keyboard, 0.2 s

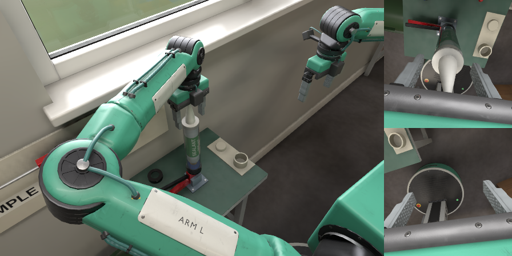R 360 503 639, -1 100 0, 83 1 55, 110. L -32 510 543, 0 100 1, 76 0 65, 76. Base. Camera 844, -4 71 70, 100 5 0

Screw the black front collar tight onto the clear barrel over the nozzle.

L> d1 r19 s1
